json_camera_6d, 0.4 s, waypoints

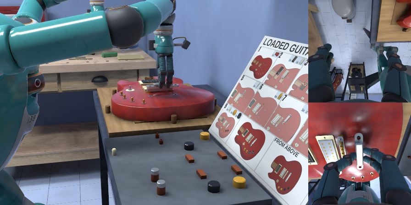R 29 -65 1117, 0 96 27, 22 27 -94, 13, tips 0 -15 145, 12 15 146, -12 15 147. L -223 -245 1451, 1 96 29, 13 29 -95, 126, tips 0 75 145, 12 -74 147, -12 -74 147. Base. Camera 1209, 0 -96 -29
{"right": {"position": [0.029, -0.065, 1.117], "rotation": [0.976, -0.062, 0.208, 0.217, 0.268, -0.939], "gripper": 0.013, "thumb": [0.000, -0.015, 0.145], "index": [0.012, 0.015, 0.146], "middle": [-0.012, 0.015, 0.147]}, "left": {"position": [-0.223, -0.245, 1.451], "rotation": [0.991, -0.046, 0.126, 0.134, 0.288, -0.948], "gripper": 0.126, "thumb": [0.000, 0.075, 0.145], "index": [0.012, -0.074, 0.147], "middle": [-0.012, -0.074, 0.147]}, "base": [0.000, 0.000, 0.000]}

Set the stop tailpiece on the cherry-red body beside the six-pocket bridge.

{"right": {"position": [0.029, -0.049, 1.122], "rotation": [0.976, -0.065, 0.207, 0.217, 0.271, -0.938], "gripper": 0.000, "thumb": [0.000, -0.004, 0.141], "index": [0.012, 0.006, 0.144], "middle": [-0.012, 0.006, 0.143]}, "left": {"position": [-0.223, -0.245, 1.451], "rotation": [0.991, -0.047, 0.126, 0.134, 0.288, -0.948], "gripper": 0.126, "thumb": [0.000, 0.075, 0.145], "index": [0.012, -0.074, 0.147], "middle": [-0.012, -0.074, 0.147]}, "base": [0.000, 0.000, 0.000]}
